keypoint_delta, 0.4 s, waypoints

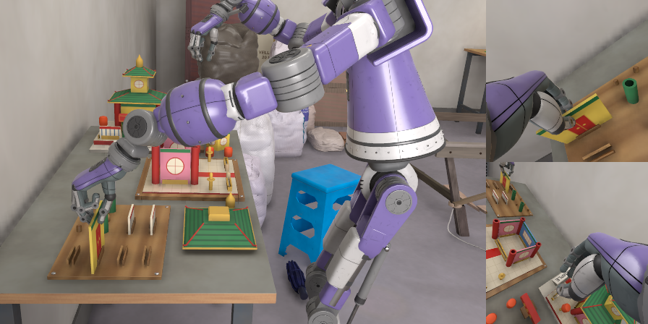R -114 237 1685, -1 100 0, -83 -1 -56, 20, tips 15 30 125, 24 65 125, 6 64 125, -10 40 66. L -274 465 941, 0 100 0, 100 0 8, 0, tips 15 -39 124, 23 -54 125, 7 -54 125, -10 -40 61. Base. Camera 1346, 2 33 94, 100 -5 0

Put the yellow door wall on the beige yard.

R500500500504500503496500497t500500500i500500500r500500500 L505452513495500499504500500t502486495i499506498m499507497r500500497
